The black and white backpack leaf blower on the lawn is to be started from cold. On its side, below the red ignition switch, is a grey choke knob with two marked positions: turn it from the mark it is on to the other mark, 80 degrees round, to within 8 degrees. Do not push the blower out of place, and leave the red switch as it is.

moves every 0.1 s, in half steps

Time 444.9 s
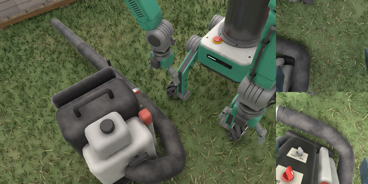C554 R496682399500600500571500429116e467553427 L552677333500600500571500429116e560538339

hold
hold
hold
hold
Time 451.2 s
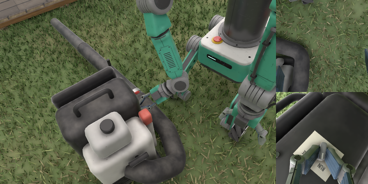C554 R468722391419557486546546424011e493614430 L553677332500600500571500429116e561538338

R497494505468502483500
R497494505468502480500
R497494505468502480500
R497494505468502480500
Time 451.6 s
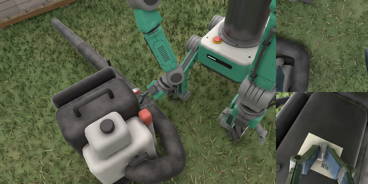C554 R468721391427563472550520416011e484609432 L553677332500600500571500429116e561538338

R497494505468502480500
R497496505468502480500
R497496505468502480500
R497496505468502480500
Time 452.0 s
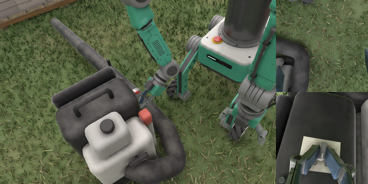C554 R467721392436564457551493414011e478608437 L553677332500600500571500429116e561538338

R498496504468502480500
R498496504469500481500
R498496504469500481500
R498496504468500480500
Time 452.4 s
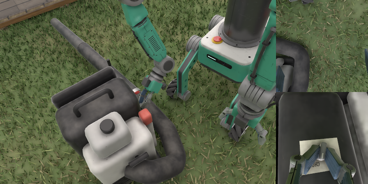C554 R467721392444561444549470418011e473610443 L553677332500600500571500429116e561538338

R498496504468502480500
R498496504468502480500
R498496504471500482500
R499496502476500485500
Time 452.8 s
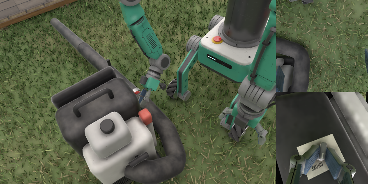C554 R467722393453552429542443430011e471613449 L553677332500600500571500429116e561538338

R499496502483500489500
R499496502489500492500
hold
hold
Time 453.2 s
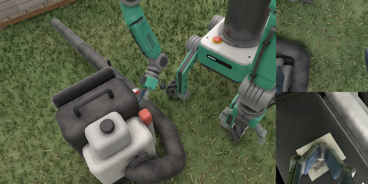C554 R467722393456549425539435435011e470615452 L553677332500600500571500429116e561538338

hold
R501494503498502499540
R501494503498502499540
R503494504498502499540
R502492505498500499540
R503494504500500500531
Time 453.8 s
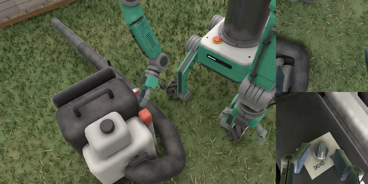C554 R467721393455548425538434435051e470615452 L553677332500600500571500429116e561538338

R503494506500500500540
R510488515500500500540e490498510
R517480527500500500540
R526466539500500500519
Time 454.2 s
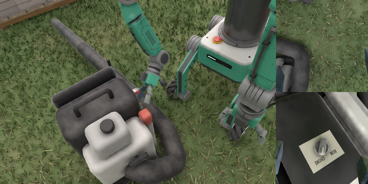C554 R469719396455548425538434435113e468614454 L553677332500600500571500429116e561538338

R532458550
R529454550
R526456544
R519468531
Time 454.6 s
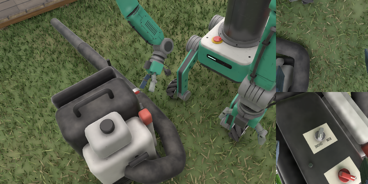C554 R475711406455549425538435435116e462608457 L553677332500600500571500429116e561538338

R511480517
R505488507
hold
hold
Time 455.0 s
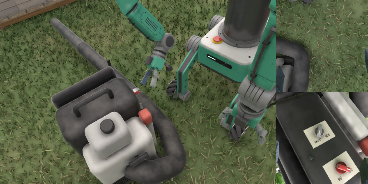C554 R476708409455549425538435435116e461607457 L553677332500600500571500429116e561538338

hold
hold
hold
hold
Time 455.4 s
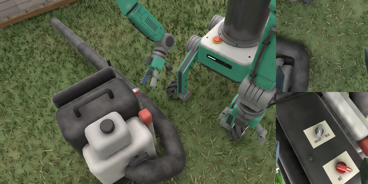C554 R476708409455549425538434435116e461607457 L553677332500600500571500429116e561538338

hold
hold
hold
hold
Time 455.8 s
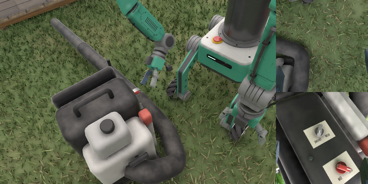C554 R476708409455549425538434435116e461607457 L553677332500600500571500429116e561538338

done
